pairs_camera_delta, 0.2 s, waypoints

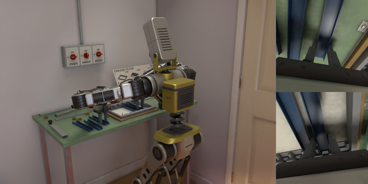R 14 119 1901, 2 96 27, 79 -18 59, 34. L -229 194 1694, 3 96 27, 74 -20 64, 30. Base. Camera 652, -3 -96 -27

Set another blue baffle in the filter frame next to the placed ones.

R: position x=+0 y=-2 z=-1 rotation rx=-0.1 ry=+0.0 rz=-0.1 grip=+11 | L: position x=+0 y=-2 z=-1 grip=-30 | base forward=+0 left=+0 turn_left=+0.0
